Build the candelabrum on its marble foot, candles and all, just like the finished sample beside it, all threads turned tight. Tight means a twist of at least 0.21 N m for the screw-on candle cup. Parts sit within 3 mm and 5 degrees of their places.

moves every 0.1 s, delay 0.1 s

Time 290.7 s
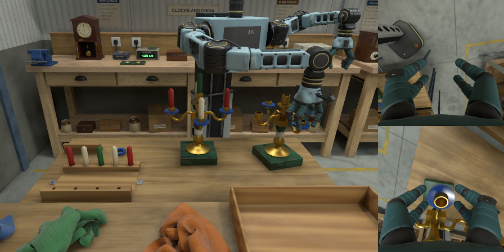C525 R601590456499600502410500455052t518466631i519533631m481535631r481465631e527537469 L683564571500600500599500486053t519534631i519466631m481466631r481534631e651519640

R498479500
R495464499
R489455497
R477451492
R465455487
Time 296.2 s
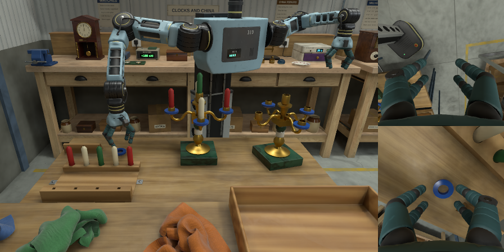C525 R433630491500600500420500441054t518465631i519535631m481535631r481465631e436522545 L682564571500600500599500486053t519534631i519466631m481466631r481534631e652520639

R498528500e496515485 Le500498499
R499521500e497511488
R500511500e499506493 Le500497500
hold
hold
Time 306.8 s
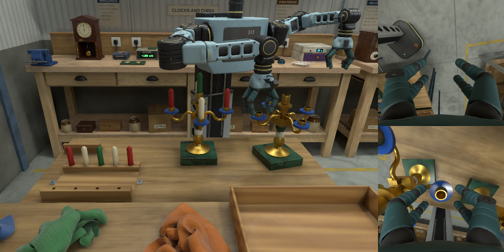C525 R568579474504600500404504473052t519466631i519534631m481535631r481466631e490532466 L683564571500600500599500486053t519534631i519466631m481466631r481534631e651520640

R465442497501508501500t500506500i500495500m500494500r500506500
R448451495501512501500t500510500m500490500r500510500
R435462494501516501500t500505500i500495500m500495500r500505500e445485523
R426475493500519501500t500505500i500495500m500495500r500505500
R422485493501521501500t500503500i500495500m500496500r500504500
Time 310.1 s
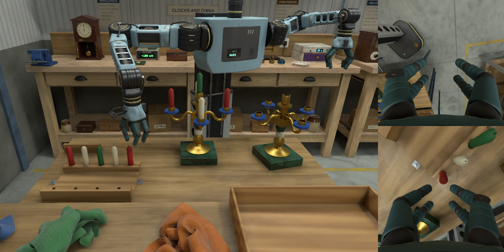C525 R455610464500600500428500569032t519476631i519524631m481524631r481477631e435528533 L682564571500600500599500486053t519534631i519466631m481466631r481534631e651519639

R494516499
R494525499
R495529500
R498526501
R499519501500500500500e500505492
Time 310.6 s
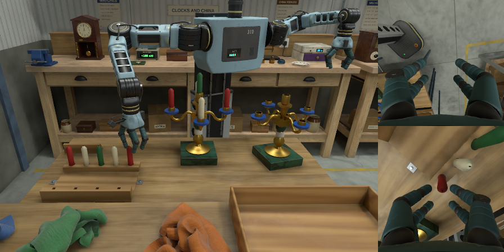C525 R454619464500600500428500569032t519476631i519524631m481524631r481476631e435528529 L682564571500600500599500486053t519534631i519466631m481466631r481534631e651519639

R500510500
R500504500
hold
Rt500505500i500494500m500494500r500505500
Rt500503499i500496499m500495499r500504499
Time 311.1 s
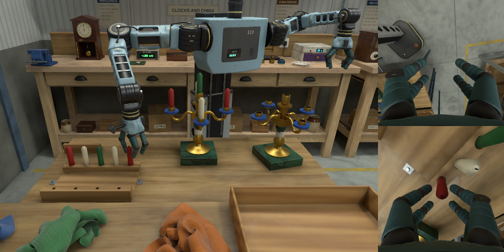C525 R453623464500600500428500569030t519477631i519523631m481523631r481477631e435530527 L682564571500600500599500486053t519534631i519466631m481466631r481534631e651520639

Rt500512496i500481493m500481493r500519493
Rt500504500i500496500m500496500r500504500
Ri500498501m500498501
Rt500496502i500505502m500502503r500498503
Rt500507497i500486495m500488496r500511496
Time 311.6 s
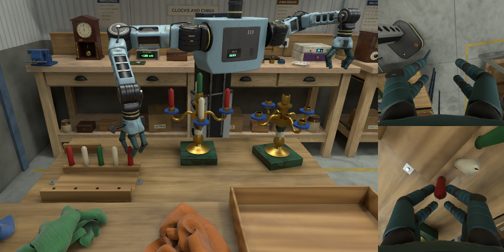C525 R453622464500600500428500569019t519482631i519517630m481515630r481485630e435530528 L682564571500600500599500486053t519534631i519466631m481466631r481534631e651520639

Rt500521490i500469483m500470483r500530483
Rt500530484i500459472m500462472r500539472
Rt500528485i500462473m500470477r500530477
Ri500461473r500530478
Rr500529478
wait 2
R500494500
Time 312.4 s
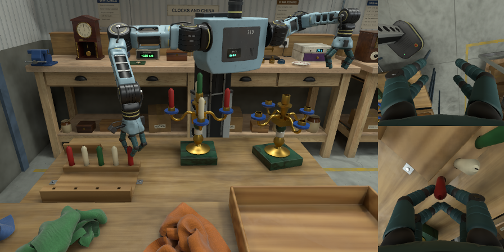C525 R453623464500600500428500569013t519485629i519514629m481505627r481495626e435530527 L682564571500600500599500486053t519534631i519466631m481466631r481534631e651520639

R500487500
R500480500
R501476500
R503467499
R507459496e500499509
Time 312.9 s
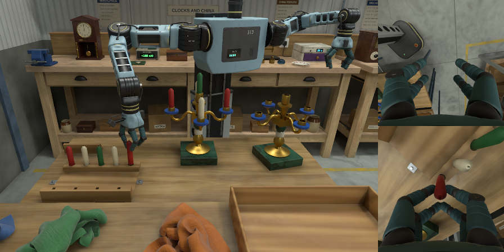C525 R454616464500600500428500569013t519485629i519514629m481505627r481495626e435529530 L682564571500600500599500486053t519534631i519466631m481466631r481534631e651520639

R516452489501499500500e500502500
R527451481502499501500
R541456473502498501500
R552464467503498502500
R561473464503498502500
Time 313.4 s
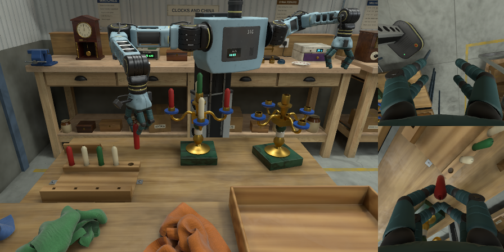C525 R464596457499600501427498568013t519485629i519514629m481505627r481495626e435528527 L682564571500600500599500486053t519534631i519466631m481466631r481534631e651519639

R566480464503498502500
R568486466502498502500
R569489469502498502500i500462473
R571490473502498502500t500526487
R572489477502497502500
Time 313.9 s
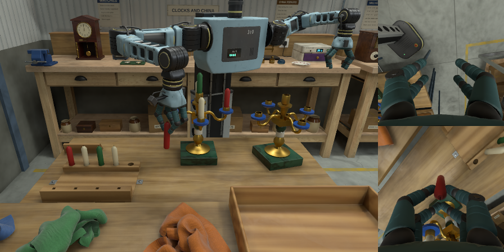C525 R493588442495600506425492566013t519485629i519514629m481505627r481495626e444530499 L682564570500600500599500486053t519534631i519466631m481466631r481534631e651519639

R573486483502497502500
R573482491502497502500e550497454
R572477500502497502500e550492462 Le500498499
R570473508502497502500m500471478r500528479
R567471516
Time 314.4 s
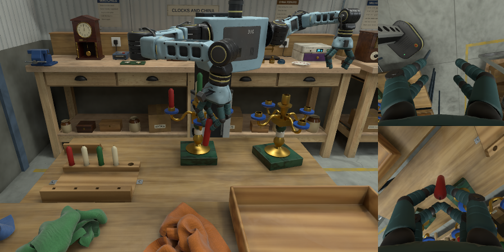C525 R525581437490599510423486562013t519485629i519514629m481505627r481495626e465530476 L683564570500600500599500486053t519534631i519466631m481466631r481534631e651519640

R566470521502498501500
R565472525501498501500t499525487i500463474m500472479r500528480
R566475527502497501500e554485486
R567479528e557481490
R567482528501498500500e558480495
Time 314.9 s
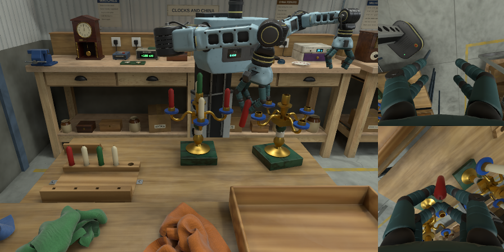C525 R555569446487598512421483559013t518485629i519514629m481505627r481495627e488525466 L683564571500600500599500486053t519534631i519466631m481466631r481534631e651519640

R568486528501498500500
R569491527501498500500
R571496525501498500500
R571500522500498499500
R569504520500498499500
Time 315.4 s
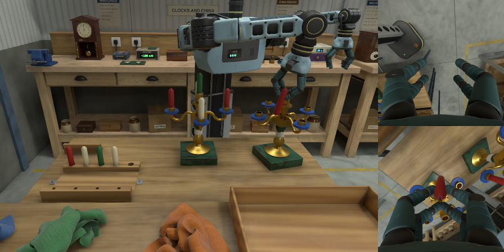C525 R586564458485598513420480556013t518485629i519514629m481505627r481495627e516519467 L683564571500600500599500486053t519534631i519466631m481466631r481534631e651519640

R563506517
R550506512500499499500
R535505508
R518503503
R506502501
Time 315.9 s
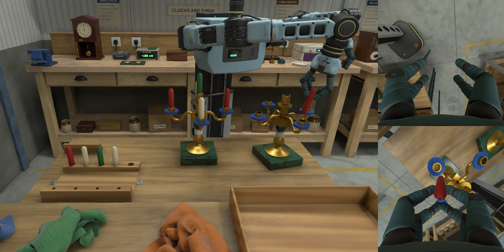C525 R610566465485598514419480554013t518485629i519514629m481505627r481495627e544520479 L683564571500600500599500486053t519534631i519466631m481466631r481534631e651519640

R499501499499500499500
R498500500
hold
hold
hold
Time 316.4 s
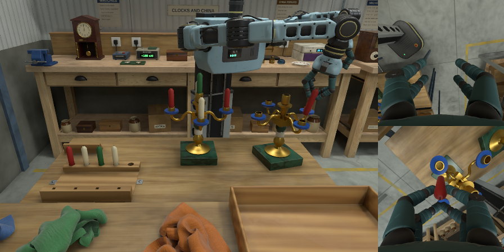C525 R611567464485598513418481554013t518485629i519514629m481505627r481495627e546520480 L683564571500600500599500486053t519534631i519466631m481466631r481534631e651519640

hold
R497499500
hold
hold
hold
R494501495
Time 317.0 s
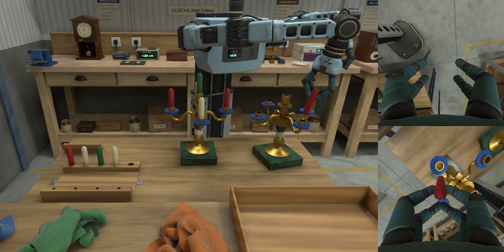C525 R611567464486598513418481554013t518485629i519514629m481505627r481495627e545520480 L683564571500600500599500486053t519534631i519466631m481466631r481534631e651519640

R489504489t501525487i499462473
R485505484499499500500
R485506483
R490505488
R494505495
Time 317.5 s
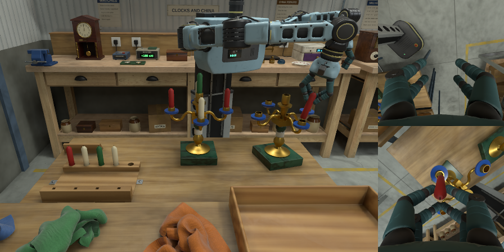C525 R607569459485598512418481554013t519485629i519514629m481505627r481495627e542521478 L683564570500600500599500486053t519534631i519466631m481466631r481534631e651519640

R498504499
R499503501
R499502500
R499502500499500499500
R498501501498500497500
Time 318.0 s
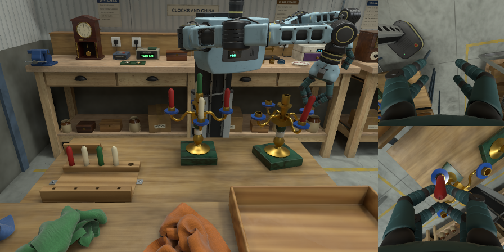C525 R606570458485598512418481554013t519485629i519514629m481505627r481495627e542521477 L683564571500600500599500486053t519534631i519466631m481466631r481534631e651519640

R497501502497500495500
R494502503496501493500
R492503504495501492500
R493502504496500494500
hold
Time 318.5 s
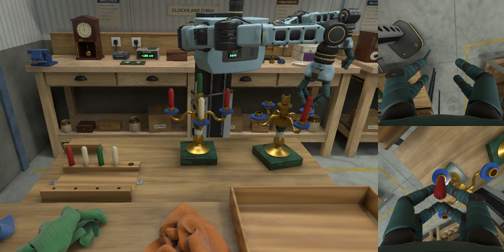C525 R605571459494600506417491555013t519485629i519514629m481505627r481495627e535521473 L683564571500600500599500486053t519534631i519466631m481466631r481534631e651519640

hold
hold
hold
R497501501499500498500
R495503502498500496500
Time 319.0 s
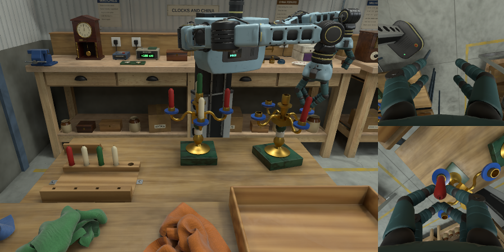C525 R605572459495600505417493555013t519485629i519514629m481505627r481495627e532521472 L683564571500600500599500486053t519534631i519466631m481466631r481534631e651519640

R495506503497500496500
R496507503498500497500
R497509502
R498509501
R498507501
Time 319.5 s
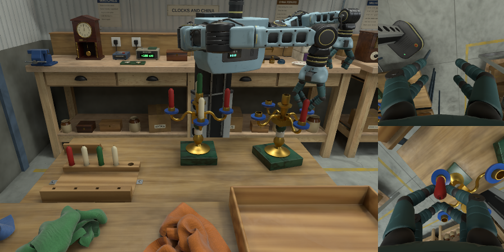C525 R604575460499600503417498555013t519485629i519514629m481505627r481495627e528522470 L683564571500600500599500486053t519534631i519466631m481466631r481534631e651519640

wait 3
Rt500519491i499469481m500478485r500522485
R499500500t500507498i500489496m500492496r500508496
Rt500499500i500501500m500501500r500499500
Rt500497500i500503500m500503500r500497500
Rt500495500i500504500m500504500r500495500
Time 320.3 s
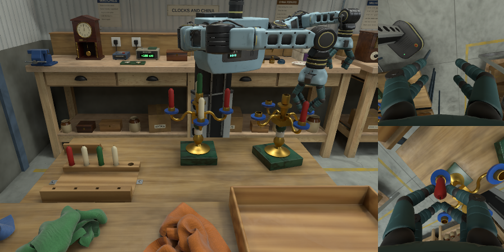C525 R604576460499600503417498555016t519483630i519516630m481507627r481493627e528523469 L683564571500600500599500486053t519534631i519466631m481466631r481534631e651519640

hold
Rm500504500r500496500
Ri500503500m500509502r500491502
Rt500499501i500503501m500511503r500490503
Ri500503501m500510503r500491503
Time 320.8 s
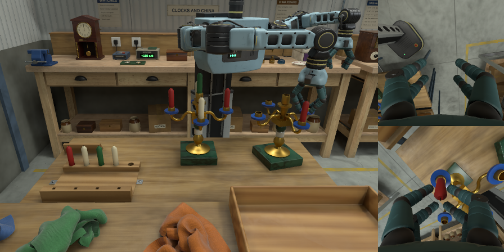C525 R604576460499600503417498555025t519479630i519520630m481514628r481486628e528523469 L683564571500600500599500486053t519534631i519466631m481466631r481534631e651519640

Rt499499501i500503501m500507502r500494502
Rr500496501
Rr500497501
Rt500499500
R499498502
R502493506
R506485512
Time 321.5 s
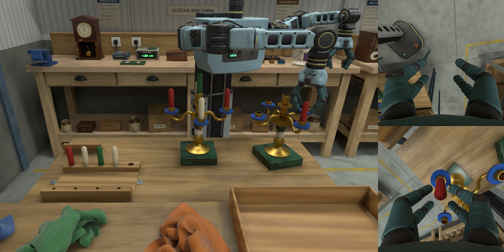C525 R604576460499600503417498555029t518477631i519523631m481522631r481477631e528523469 L683564571500600500599500486053t519534631i519466631m481466631r481534631e651519640

R509475519
R508468523
R499468518
R486473509m500501500
R468483495
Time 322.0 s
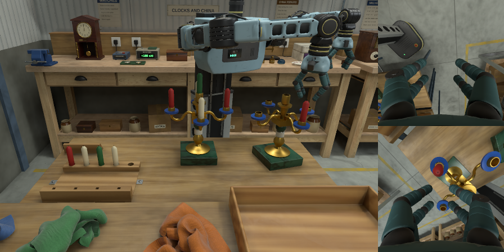C525 R607566467500600502417498555030t518477631i519523631m481522631r481477631e531519471 L683564571500600500599500486053t519534631i519466631m481466631r481534631e651519640

R453491483t500499500i500501500m500502500r500499500
R441500474
R433506469
R430512467i500501500r500499500
R429515466
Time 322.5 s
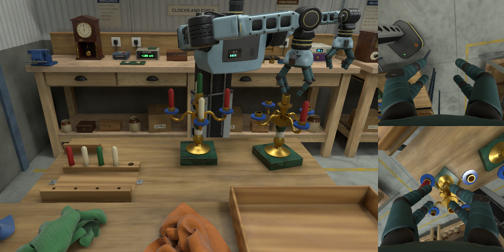C525 R587562460500600502417499555031t518476631i519523631m481524631r481477631e512518466 L683564570500600500599500486053t519534631i519466631m481466631r481534631e651519640

R429518467
R428519468e439509509
R427520470499500501500
R427521473
R426522478
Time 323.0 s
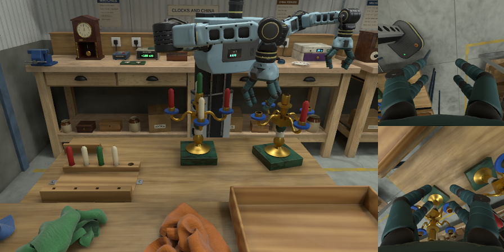C525 R557570445500600502417499555032t518476631i519524631m481524631r481476631e484523468 L683564571500600500599500486053t519534631i519466631m481466631r481534631e651519640

R425523483
R425523490
R425523498
R425523507499500500500
R426523514
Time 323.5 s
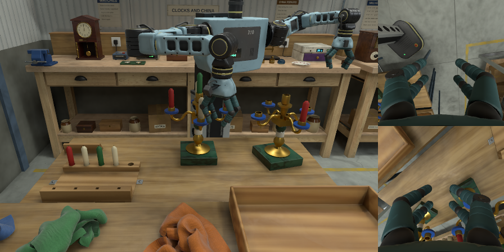C525 R525580438500600502417499555032t518476631i519524631m481524631r481476631e461528479 L683564570500600500599500486053t519534631i519466631m481466631r481534631e651519640

R427523520
R428523524
R430523527
R431524528e473502559 Le500499500
R431525529e479502559
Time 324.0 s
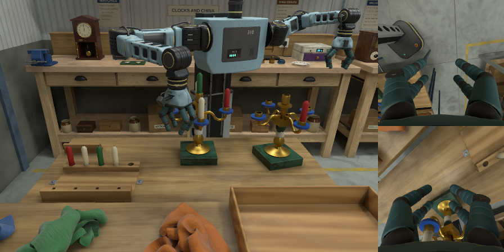C525 R489592447501600500417500555032t518476631i519524631m481524631r481476631e439530508 L682564570500600500599500486053t519534631i519466631m481466631r481534631e651519639

R432526529e485503557
R431526528e489498552
R431526526e493496546
R433526523e496496538
R438525521e498498530
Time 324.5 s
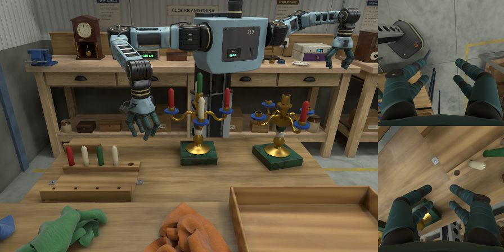C525 R459603459501600501417500555032t518476631i519524631m481524631r481476631e435530530 L682564571500600500599500486053t519534631i519466631m481466631r481534631e651519639

R450520516e499499521
R464514511e499499513
R480508506e501501506
hold
hold
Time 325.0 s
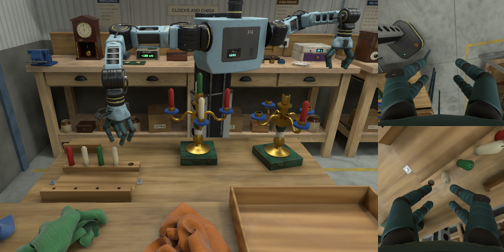C525 R441610464501600501417500555032t518476631i519524631m481524631r481476631e435530535 L682564571500600500599500486053t519534631i519466631m481466631r481534631e651519639

R501499500499500500500
hold
hold
R497507500
R494515499500501500500
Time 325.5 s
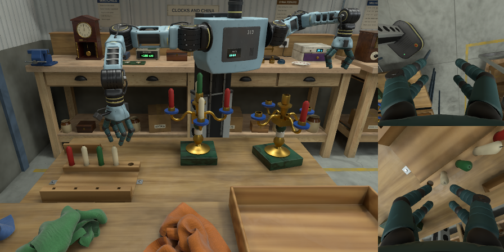C525 R441610464500600500417500555032t518476631i519524631m481524631r481476631e435530536 L682564571500600500599500486053t519534631i519466631m481466631r481534631e651519639

R494524499
R496528500
R498525500500500501500
R500519500
R500510501
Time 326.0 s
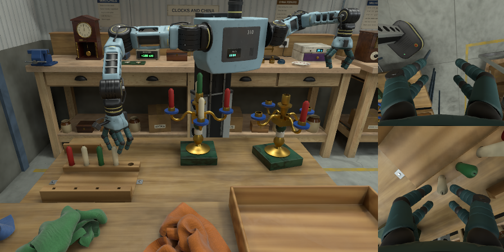C525 R439621464500600500417500556032t518476631i519524631m481524631r481476631e435531531 L682564571500600500599500486053t519534631i519466631m481466631r481534631e651519639

hold
hold
Rt500506500i500494500m500495500r500506500
Rt500503499i500496499m500497499r500504499
Rt500512496i500481493m500482494r500519493
